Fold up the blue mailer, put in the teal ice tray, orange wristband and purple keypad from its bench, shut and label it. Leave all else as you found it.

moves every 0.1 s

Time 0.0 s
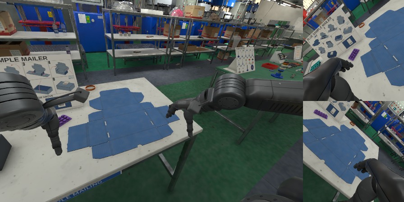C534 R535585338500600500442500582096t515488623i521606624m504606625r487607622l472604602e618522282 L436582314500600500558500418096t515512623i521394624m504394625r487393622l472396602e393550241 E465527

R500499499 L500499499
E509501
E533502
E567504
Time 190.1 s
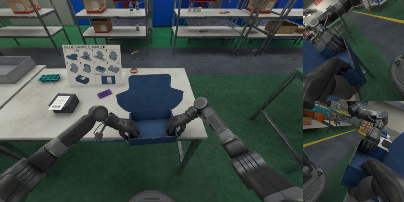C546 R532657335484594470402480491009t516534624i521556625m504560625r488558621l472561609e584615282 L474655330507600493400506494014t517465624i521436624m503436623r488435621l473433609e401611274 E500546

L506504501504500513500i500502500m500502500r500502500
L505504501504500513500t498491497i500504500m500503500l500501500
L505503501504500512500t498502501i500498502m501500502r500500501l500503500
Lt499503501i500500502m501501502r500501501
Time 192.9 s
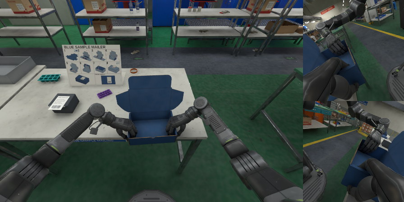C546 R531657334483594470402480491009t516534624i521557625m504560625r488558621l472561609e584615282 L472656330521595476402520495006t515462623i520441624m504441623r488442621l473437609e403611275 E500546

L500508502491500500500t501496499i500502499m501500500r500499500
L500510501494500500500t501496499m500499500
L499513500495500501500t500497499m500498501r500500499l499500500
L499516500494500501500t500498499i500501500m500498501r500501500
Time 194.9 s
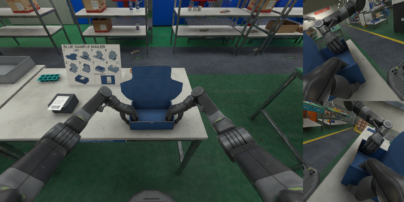C546 R531656353482594470402480498003t517537623i523556625m505556623r487555621l472558609e573603297 L471656352518593470402520502004t517461623i521442624m504443623r488444621l472440609e424600298 E500546

R499496498506504500500t499506498i497496499m499499500 L500497499507496500500t500493498i500503499m500501500r500501500l501500500
R498493497507503500500t499500500i498500500m499500500r500500499l500501500 L500494497508496500500t500500499i499500500m499500500r500499500l500499500
R498494497507503500500t500500499i499501500m500501500r500501500l500502500 L501494497507496500500t500500499i500499500m499499500r500499500l500498500e483505489
R499495498508503500500t500502499r500501500l500501500 L502494498507497500500m500500499r500500499l500499500
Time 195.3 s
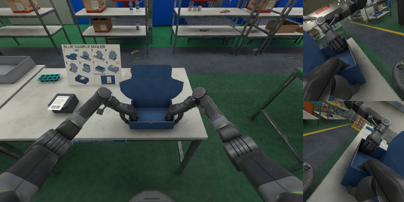C546 R530654353483597481402482499008t516534624i520557625m504557624r487556621l471559609e578608292 L471654352517597481402518500008t516465623i521441624m503442624r488442621l472438609e418603293 E500546

R498495499508502500500t500502499i500501500m500501500r500502500l500501500 L502495499508498500500t500498500i500499500m500499500r500499500l500499500
R498493499507501499500t500499500i500504500m500504500r500504500l500504500 L502494499508498500500t500501500i500496500m500496500r500496500l500496500
R497489498505501499500t500494500i500508500m500508501r500508500l499508500 L503489498506499501500t500506500i500494501m500493501r500492500l500493500
R497484498504501498500t500497500i500505500m500504501r500505500l501505500 L503484498503499502500t499505500i500496501m500496501r500495500l500496500
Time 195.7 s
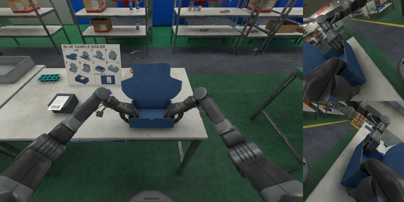C546 R529651353484598490401484500018t515529624i520562625m504563624r487562621l471565609e581611287 L472651353516598491401517500018t516469624i521436625m503437624r488437621l472433609e413604289 E500546

R498482499503501498500t500494500i501506500m500506501r500507501l501507500 L503482498502499502500t499508500i500496501m500496501r500494500l500496500
R498479499503501497500t500496500 L502479499503499503500t499505500i500497500m500497501l500497500
R497467500505501495500t500496500i501505500m500505500r500505500l501505500 L502467501505500505500t499504500i500496500m500495501r500495500l500496500
R498458502506501493500m500503500r500503500 L505458502507499508500i500497500
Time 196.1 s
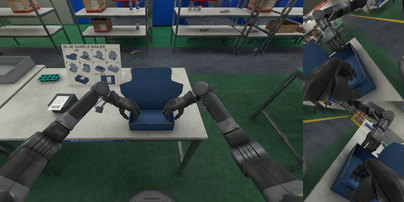C547 R528640353490599497401490500028t515525624i521568625m504568625r487568621l472570609e583610287 L473640353511599497401511500028t515475624i521432625m503432625r488431621l472429609e410601290 E500546

R504467504501507497500i500503500m500503500r500503500l500502500 L510468502504493509500t500503500i500496500m501496500r500496500l501496500
R511485506495513503500l500502500 L515487501498488509500
R515495508491516506500 L519496502495485509500t500504500i500496500m500496500r500496500l500496500
R516496508490516506500t500499500i500501500r500501500 L520497503495484509500
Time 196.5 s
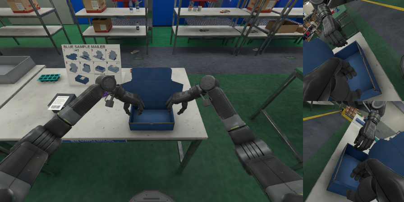C546 R533633356486599491403487519030t515524624i521570625m504570625r487570622l472573609e586608288 L479634354497600495402497482036t515479624i521428625m504428625r488427621l472425609e411598294 E500546

R516495508490516506500m500501500 L519497503495484509500t500503500i500496500m500496500r500497500l500497500
R515495507491516506500l500501500 L518498503495485509500t500502500r500498500
R514495506491516506500 L518501503495485508500t500503500i500497500m500497500r500497500l500497500
R515496506491517506500t500499500i500501500r500501500 L518505504494485508500t500503500i500498500l500497500
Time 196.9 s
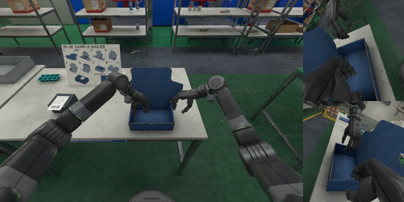C546 R539631359474595483411483543032t515523624i521571625m504571625r487571622l472573609e588608287 L486634356487598485409482462042t515482624i521424625m504424625r488424621l472422609e418596299 E500546

R515495507491517506500 L520514508493485508500i500498500m500498500r500498500
R515495507490516506500m500501500l500501500 L521524511491486508500
R515495507490516506500 L522535514490487508500
R515496507491516505500t500499500i500501500r500501500 L521538515490489507500
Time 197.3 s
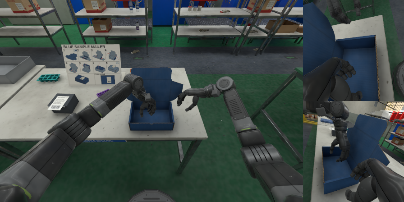C547 R545629362461589477426484566033t515523624i521571625m504572625r487572622l472574609e590608285 L495646360480593468421466449045t515483624i521423625m504423625r488423621l472420609e433594304 E500546

R514496506491516505500 L513525509494493504500
R514495506491516506500t500498500m500501500l500501500 L504509502
R513494506491516506500
R513494506491516505500r500501500l500501500
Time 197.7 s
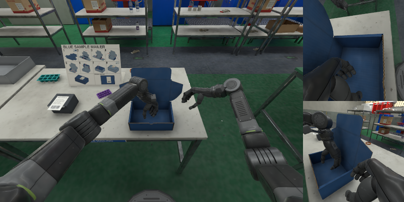C546 R550627365448582476445489583036t515521624i521572625m504573625r487573622l472575609e592609283 L497650362480591464424462447045t515483624i521423625m504423625r488423621l472420609e442593305 E500546

R514495506491517505500
R515496506491516506500i500501500m500501500l500501500
R515496506490516506500
R513496505491515505500
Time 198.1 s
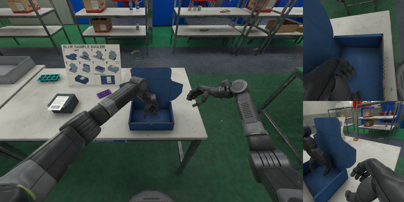C547 R556626368436574479467498594037t515521624i521573625m504573625r487574622l472576609e594609281 L497650362480591464424462447045t515483624i521423625m504423625r488423621l472420609e442593305 E500546

R507497503495510503500
hold
R499498499500500500500
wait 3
R499498498 L499498498
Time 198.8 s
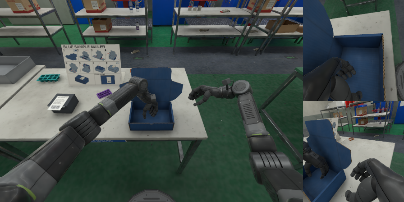C547 R558625369433572481472500596037t515521624i521573625m504573625r487574622l472576609e594610280 L497650362480591464424462447045t515483624i521423625m504423625r488423621l472420609e442593305 E500546

R498497496 L498498497
L498498497
hold
hold
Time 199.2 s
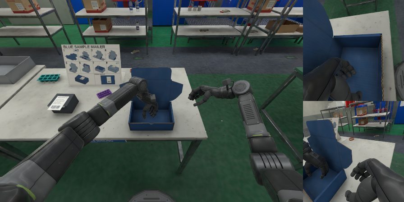C546 R557625368433572481472500596037t515521624i521573625m504573625r487574622l472576609e595610279 L497650361480591464424462447045t515483624i521423625m504423625r488423621l472420609e441594305 E500546

hold
R499499511499505506500t500498500i500501500m500501500r500501500l500501500 L499503498
R499499522498510512500t500497500i500503500m500503500r500503500l500503500 L499508496
R499499528498513514500 L499511496
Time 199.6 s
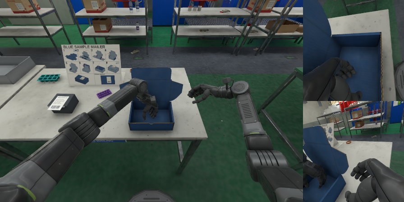C546 R557625375424564486481499598041t515519624i521575625m504575625r487576622l472578609e592610282 L497652361480591464424462447045t515483624i521423625m504423625r488423621l472420609e441595305 E500546

R498499529498513514500t500497500i500503500m500503500r500503500l500503500 L499511497
R496498531499513514500 L500511496
R493499533499512513500 L499510496
R485499538498508510500 L499507496
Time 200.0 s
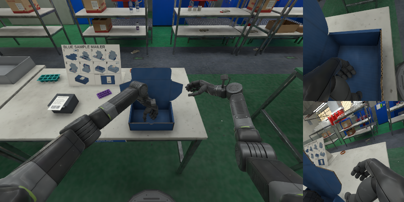C546 R555624389412547499498500600045t515517624i521577625m504578625r487578622l472580609e585608288 L497655361480592466424463446044t515483624i521424625m504425624r488424621l472420609e441596304 E500546

R478501540498504507500 Lr500498501
R471502530496501504500 Lm500496502r500497501
R468504515493500501500
R474502497493500500500 Li500498501m500494502r500495502
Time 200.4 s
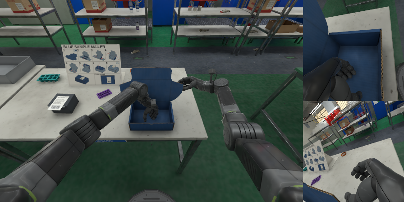C547 R543625400409542496499508600045t515517624i521577625m504578625r487578622l472580609e576597300 L498656360480592466424464446043t515483624i521424625m504426624r488425621l472420609e442596303 E500546

R482500482 Li500497501
R490498471503501499500 Lm500493502r500494502
R495496466510500500500 Lm500493502
R494496466513500500500t500499501 Lm500492502r499493501
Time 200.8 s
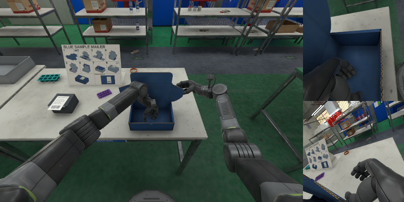C546 R539625389410543500500500600044t514518624i521577625m504578625r487578622l472580609e577611289 L497655361480592466424464446044t515483624i521424626m504425625r488424621l472420609e441596304 E500546

R489497468513500500500t501500501i500499500m500499500r500498500l500499500 Li500497500
R481498473509500500500t501502500l500498500 Lr499493501
R475500479504499501500t502506499i500495500m501497500r500496500l500496500 Lm500491502r499492501
R473500487t503513497i500491499m501495499 Li501496500
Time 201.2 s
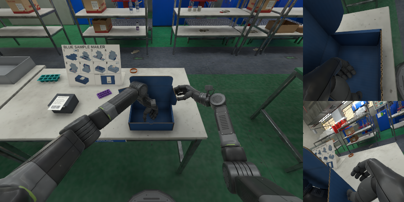C546 R532625379410542505500489599032t513527623i521574625m504575625r487575622l472577609e575621277 L497655361480592466424464446044t515483624i521424625m504425625r488424621l472420609e441596304 E500546

R475500494t504519496i500488498m500493499r500495500l501495500 Lm500490502
R480499499t504523493i500485497m500491498 Lr500491502
R483499503t504521492i499486496m500491498r500494500l500494500 Lm500490502
R486499504t504520491i499485496m500493498e499498504 Lm500489502
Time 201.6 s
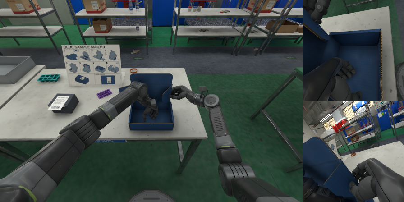C546 R526625379409542505500490599004t515545618i520564623m504566623r487569622l472571609e572623276 L497655361480592466424464446045t515483624i522422625m504424625r488424621l472420609e441596304 E500546

R488499504t503515494i500485496m500493499r500496500l500496500e503497504 Lm500489503r499491502
R490499503t503511495m500494499r500495500l500495500e501497504 L498507496498501500500r499490501
R490499503t503511495i500487496m500494499r500495500l500495500e498498504 Li499498501m500488503
R490499503t503512494
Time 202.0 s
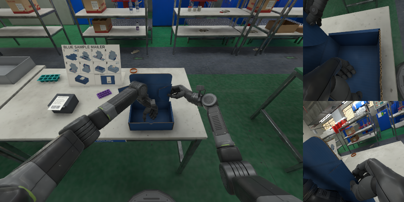C546 R524625380409542505501490599000t515547618i521561623m504562623r487563622l472565609e573622277 L497655361480592467424464446045t515483624i521422626m504424625r487423622l472420609e440596304 E500546

R490499502t503515493i499485496m500493499r500496500l500496500 L499507496r500490501
R491499501t504518491i499484495m500493498r501494498 Li500498500
R492499501t504519490i499483494m501492498r501494498e502497503 Lm501488502
R492499500t504521489i500482493m501491497r501494498l500497500 Li500499499
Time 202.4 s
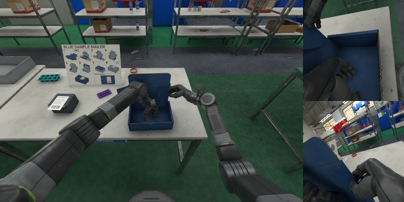C546 R523624381409542505501489599000t515547619i520560624m504561624r487562622l472562609e573621278 L497655361480592467424464446045t515483624i521422626m504424625r487422622l472420609e441596304 E500546

Lm501487502
R493499498t504522489 Li501500500
R493499498 Li500501500
Lm500488502
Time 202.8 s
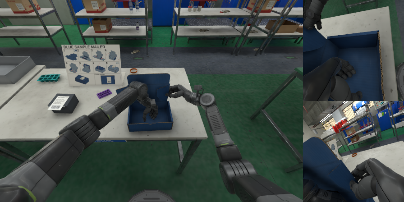C546 R522625380409542505501489599000t515547620i522560624m504561624r488562622l472559609e574621277 L497655361480592467424464446046t515483624i521422625m505423625r488422621l472420609e441596304 E500546

Rt504522487i498481492m500490496l501499500 Li500501500m499488503
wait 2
Lm499487503
hold
R497499500
R498499500t503520489i498482493
R500499500t502514494i498486495m500492497
R501499500t501510496i498489496m500494498r500496499
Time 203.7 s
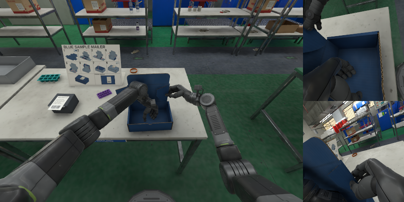C546 R522624380409542505500489599000t515547620i522560625m504561625r488561622l473558609e574621278 L497655361480592467424464446046t515483624i521422625m504423625r487422622l472420609e441596304 E500546

R502500500t501504498i500496498m500498499r500498499 Lm499487503
R503500500t500501499i501500500m500500499r501500500
R505500500t500501499i501501500m500501500r500501500l500501500 Lr500493501
R507500500t500501499
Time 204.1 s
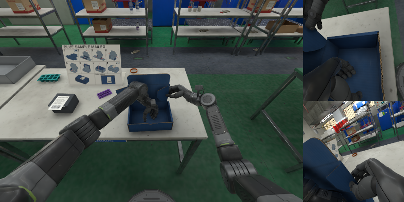C546 R523624380409542504500489599003t515544621i522562625m504563625r488563622l473559609e575621278 L498655361480592467424464446046t515483624i521422625m504422625r487421622l472420609e441596304 E500546

R508500499t500501499i500500499m500500499r500501500l500502500
R508500499t500501499i500500499m500500499r500502500l500503500
R509499499t500489501i500506499m500506499r500508500l500510500
R511499499t500488503i499503500m500504500r500503499l500507500
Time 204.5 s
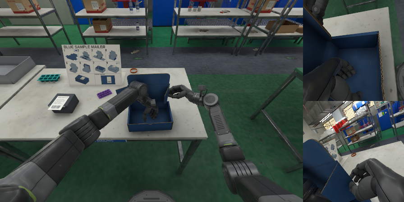C546 R527625380409542504500490599008t515542620i522566625m504565625r488566622l473563609e576621277 L497655361480592467424464446046t515483624i521422625m504422625r487421622l472420609e441596304 E500546

R518500499t500483503i499509500m500507500r500506499l500509500 Lr500494501
R525500499t500490503i499504501m500502501r500502500l500505500
R530500500t500491502i500505501m500504501r500505500l500506500
R530499501t500494501i500500501m500502501
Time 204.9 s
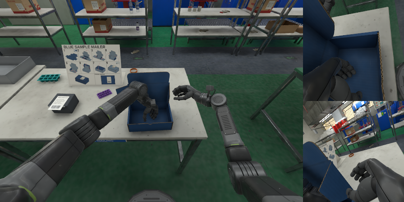C546 R536625379409542504500490599031t515525624i521573625m504571625r488571622l473572610e581620277 L497655361480592467424464446046t515483624i521422625m504423625r487421622l472420609e441596304 E500546

R520499501i500499500m500501500r500502500
R508499500
Lr500494501
hold
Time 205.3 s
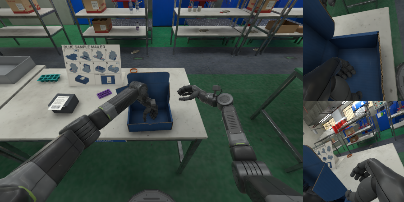C546 R542625380409542504500490599035t514522624i521572625m504572625r488573622l473574609e583619277 L497655361480592467424464446046t515483624i521422625m504423625r487422622l472420609e441596304 E500546

Lr500495501
hold
R499500501
hold
R499500501
hold
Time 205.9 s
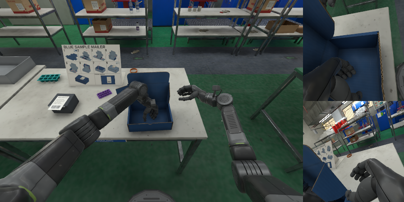C546 R542625380409542504500490599035t514522624i521572625m504572625r488573622l473574609e583619277 L497655361480592467424464446046t515483624i521422625m504423625r487422622l472420609e441596304 E500546

hold
R500498491499496493500t501499500i500501500m500501500r500501500l500501500 L493499495498497501500
R501497482498492487500t501495500i500505500m500505500r500505500l500505500 L488488492498495500500e480499499
R501496477498490484500t500495500 L482472488502500498500r501500500
